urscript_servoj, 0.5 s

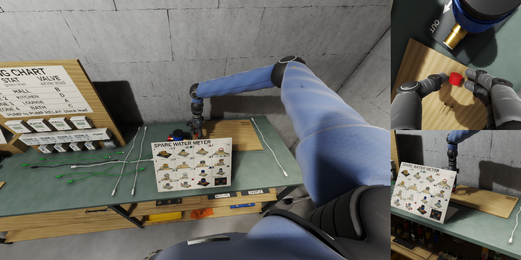R joints 88 35 -113 89 -65 -2 134, 809 -230 48, 1 0 -100, 98 19 1, 39, tips 0 -31 177, 15 29 178, -15 30 178. Torso joints 831. Base. Head -16 46. Camera 136 -29 828, 66 -19 -72, -28 -96 0
servoj([1.5400, 0.6024, -1.9784, 1.5561, -1.1400, -0.0306, 2.3300])
rq_move(190)
set_thumb([0.000, -0.031, 0.177])
set_index([0.015, 0.029, 0.178])
set_middle([-0.015, 0.030, 0.178])
set_torso([0.831])
set_base([0.000, 0.000, 0.0000])
set_head([-0.2790, 0.8026])

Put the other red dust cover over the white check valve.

servoj([1.5233, 0.5943, -1.9792, 1.5404, -1.1286, -0.0370, 2.3161])
rq_move(191)
set_base([0.000, 0.000, 0.0003])
set_head([-0.2767, 0.8032])
